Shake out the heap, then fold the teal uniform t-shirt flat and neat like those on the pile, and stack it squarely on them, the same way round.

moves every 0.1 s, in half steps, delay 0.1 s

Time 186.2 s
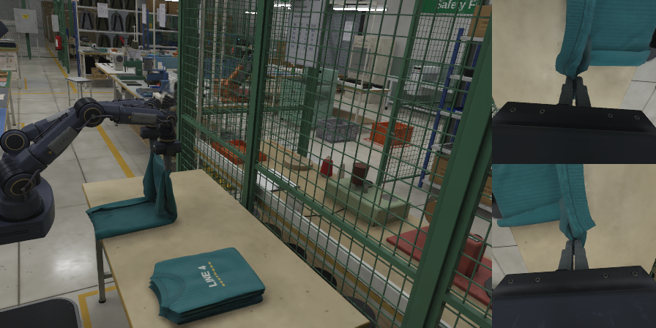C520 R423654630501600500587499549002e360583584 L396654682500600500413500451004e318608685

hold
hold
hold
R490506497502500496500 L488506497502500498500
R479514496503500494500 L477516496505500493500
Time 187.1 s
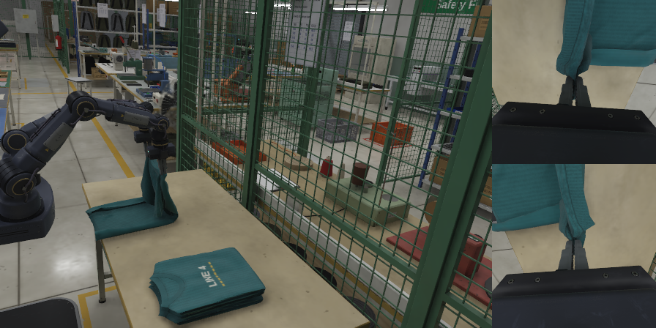C520 R417661629510599505586489549002e353574579 L388661681509599506414511451004e304604697

R462534486508500485500 L456534489508500485500e449494532
R460534484510500485500 L456534489508500485500e455496527
R460534482510498485500 L456534485508500485500e458492521
R462532482508500485500 L458532485508500485500e461488514
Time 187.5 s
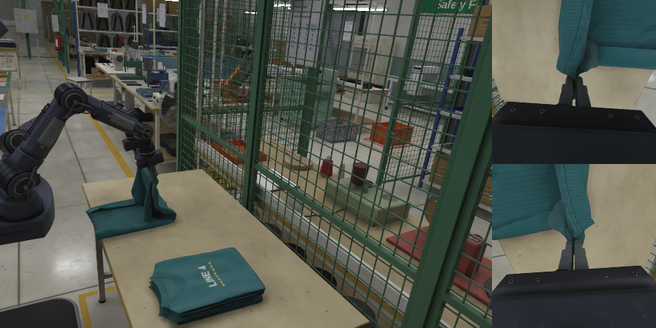C520 R408668627521597512584476548002e346568575 L378669679521597512416524452004e294602703

R462534480510500483500 L460532482510500483500e465488512
R462532480510500483500 L460532482510500483500e471490509
R460532480510500483500 L458534483510500483500e475492507
R462532480510500483500 L460534482510500485500
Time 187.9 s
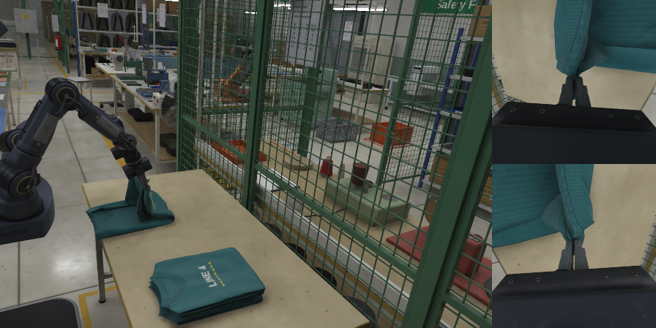C520 R400676623533592519580462546002e339565576 L369676675533592519420538454004e286599705

R466532482508500485500 L464530484508500485500
R468528481506500485500 L466526486508500485500
R474520487507500487500 L473520489507500489500
R481512490505500491500 L481514490505500493500
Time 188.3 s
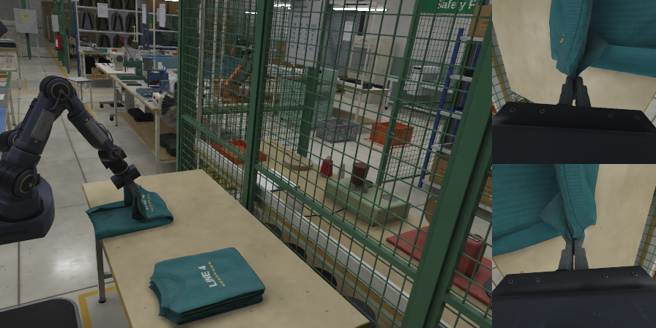C520 R392683619543587525575450543002e331565584 L362683672544587525425550457004e284599706

R489508493
R497502494 L498500496
hold
L498498498
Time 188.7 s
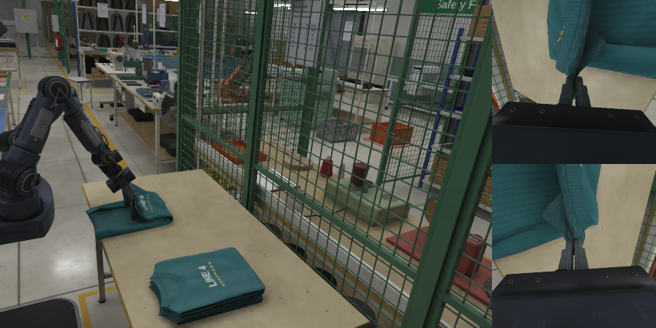C520 R391684618545585526574448543002e330566586 L360684671545585526426552458004e285599706

hold
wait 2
R500498500 L500498500
R502498500 L502498502 B499500500
R504498500 L504500502 B497500500
